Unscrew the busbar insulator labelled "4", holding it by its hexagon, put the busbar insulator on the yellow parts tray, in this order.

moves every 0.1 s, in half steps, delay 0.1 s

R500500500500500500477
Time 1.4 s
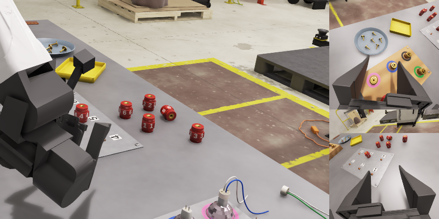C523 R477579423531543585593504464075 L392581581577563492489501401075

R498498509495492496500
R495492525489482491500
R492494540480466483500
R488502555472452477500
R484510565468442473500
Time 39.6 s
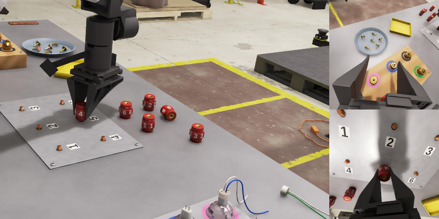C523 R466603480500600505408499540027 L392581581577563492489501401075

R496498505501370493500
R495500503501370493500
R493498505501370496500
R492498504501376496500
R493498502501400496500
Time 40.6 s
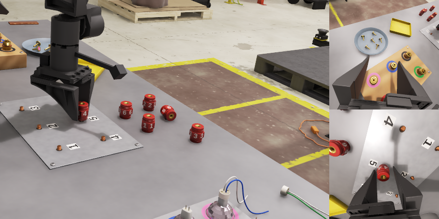C523 R465603480500600504468504405046 L392581581577563492489501401075

R499498502503544503500
R502498504503588503500
R502500507502614504500
R503504503499626507500
R500504500499628507500
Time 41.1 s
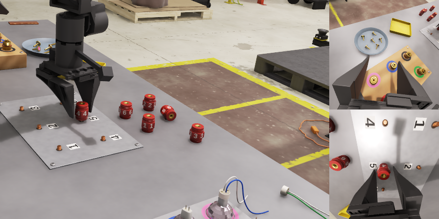C523 R466603480501600505420504441046 L392581581577563492489501401075

R504502498499628507500
R504500498500628506500
R504500498500630506500
R503500497500630506500
R504502495501630508500
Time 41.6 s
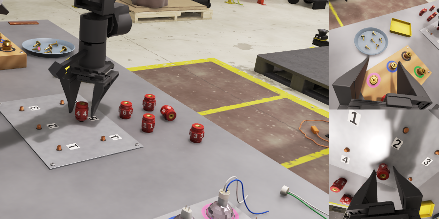C523 R466603480501600505407499536046 L392581581577563492489501401075

R505500497502628507500
R504500495499630507500
R500498494499630507500
R500496497502624504500
R503494497503600503500
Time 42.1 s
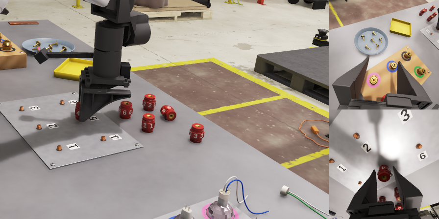C523 R467603479500600504503496600046 L392581581577563492489501401075

R504494501502570501474
R504496501502538501500
hold
hold
hold
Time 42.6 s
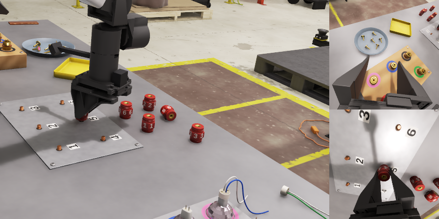C523 R467603479501600504544496590027 L392581581577563492489501401075

hold
R501496498500470497490
R501496498501434496500
R501494498500400494500
R501492498500382494500
R503488500500372494500
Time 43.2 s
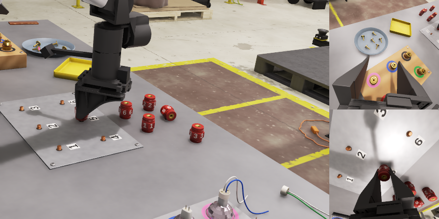C523 R466603479501600504497496600027 L392581581577563492489501401075

R502486501501368493500
R502486501501368493500
R500486503501368493500
R499486504501368493500
R496488505502372494500
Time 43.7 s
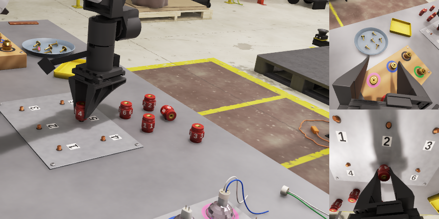C523 R466603480500600504409499541027 L392581581577563492489501401075

R495486503502368494500
R496486502502370494500
R496486502502370494500
R495486503501378496500
R493486502503402497500
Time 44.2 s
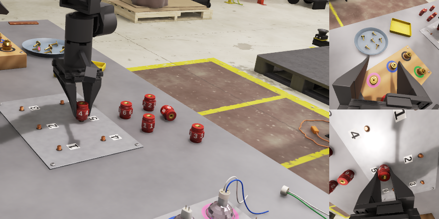C523 R466603480501600504423503437027 L392581581577563492489501401075

R493486502501428498500
R493486502503460500500
hold
hold
R493486502502496501523
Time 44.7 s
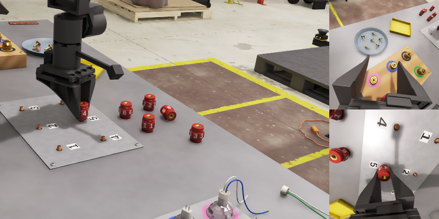C523 R466602480500600504455504411027 L392581581577563492489501401075

hold
hold
hold
R496488505504504501500
R496488505508526506500
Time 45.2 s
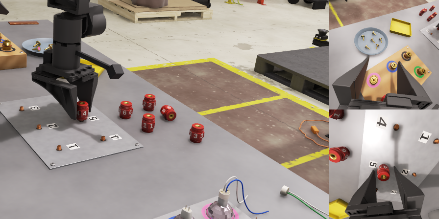C523 R465602479500600503455503411050 L392581581577563492489501401075

R496490505511554512500
R500494506514584514500
R503502503516602519500
R503508503519610518500
R504508501521614515500
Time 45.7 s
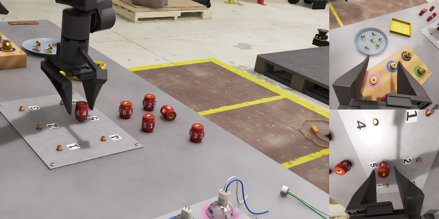C523 R466601480496599516412504453050 L392581581577563492489501401075

R503506500522612508500
R503500500523612504500
R503494503524614499500
R506492502525614495500
R504494501521614491500
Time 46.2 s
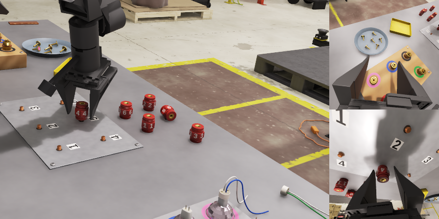C523 R466602480515594531412499547050 L392581581577563492489501401075

R505498497517614489500
R503498497513614485500
R501498496509612484500
R503498497504612483500
R503500497501606483500
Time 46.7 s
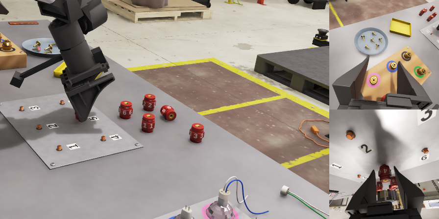C523 R466602479547588508490496599050 L392581581577563492489501401075

R503502497499584486500
R501502498498556490500
R501500498498532496500
R500500500498516499500
hold
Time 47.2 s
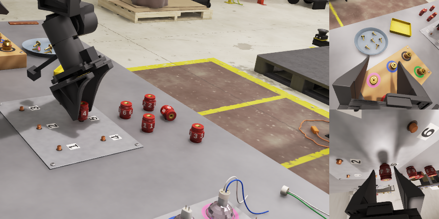C523 R467602479551584480543495590050 L392581581577563492489501401075

hold
R502502501498500499470
hold
hold
R498500496
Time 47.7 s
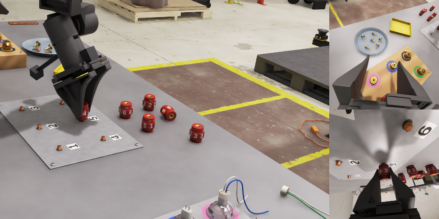C523 R467602479551583480544495590027 L392581581577563492489501401075

R498500496497494500500
R498498499497468497500
R499494502497438497490
R500490500497418495500
R497488503497410495500
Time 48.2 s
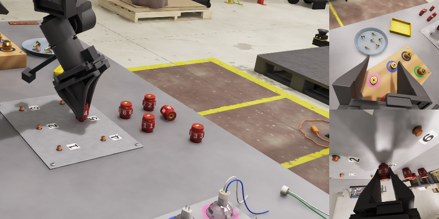C523 R467601480557582498513494599027 L392581581577563492489501401075

R497486503497408495500
R496484505498406493500
R496484505498406493500
R496484505498406493500
R496484505498408493500
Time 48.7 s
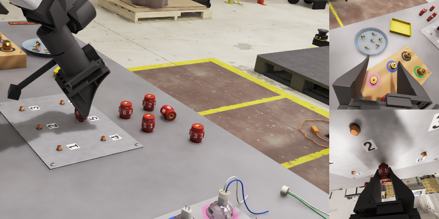C523 R467601480546581537441496581027 L392581581577563492489501401075

R496484505501406493500
R496484505501408493500
R495484503501408493500
R495484503502410494500
R493480505501410496500
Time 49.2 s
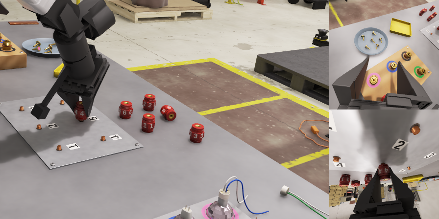C523 R467600481510580559401501516027 L392581581577563492489501401075

R492476504501410496500
R493482502500416497500
R494492498500432500500
R496498499500452500500
R497498500500474500500
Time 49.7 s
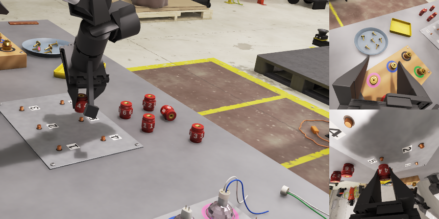C523 R465597481475580554411503454027 L392581581577563492489501401075

hold
R503496503
hold
R502494504
R501476511
R499456523503504500500
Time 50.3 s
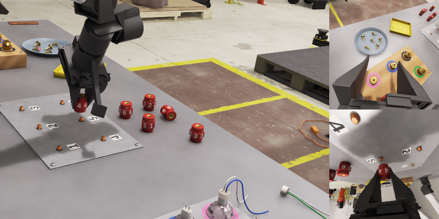C523 R465597481473581553413503451027 L392581581577563492489501401075

R492446556504508501500
R485446589507512501500
R481452612507514501500
R480466617506516500500
R479484618506516500500
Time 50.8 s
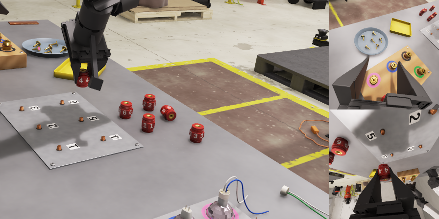C523 R462585499477579558409504459027 L392581581577563492489501401075

R479494618507516501500
R479498621507516501500
R479500627506516500500
R478504625506512500500
R476508621506510500500
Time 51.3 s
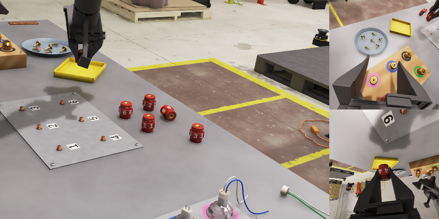C523 R458585525485576563404505471027 L392581581577563492489501401075

R479514608
R483518595
R489518566
R492512538
R492510522
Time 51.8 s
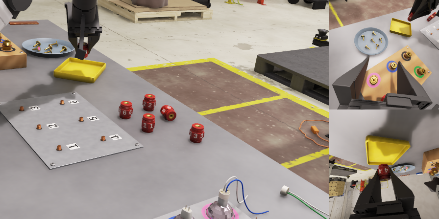C523 R454588550488574566403506475027 L392581581577563492489501401075

R495508522
R496506517
R497502510
R498500506
hold
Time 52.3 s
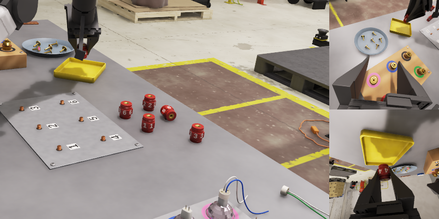C523 R453590553488575565403506475027 L392581581577563492489501401075

hold
hold
R498510509496510502500
R495522512493520505500
R494534513490528505500
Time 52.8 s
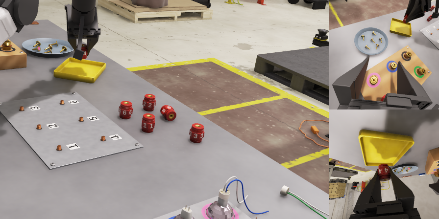C523 R452592555490576564402504481027 L392581581577563492489501401075

R497538510489532507500
R499536510490528505500
R500530506493520505500
R502524501
R502520501
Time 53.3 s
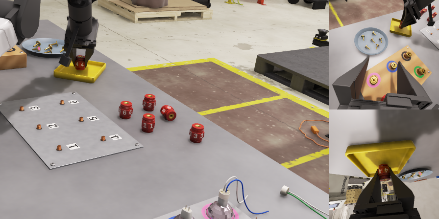C523 R453600556499580560400499500027 L392581581577563492489501401075

R496518502
R497514500
hold
hold
hold
R500500500500500500500
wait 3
R500500500500500500516
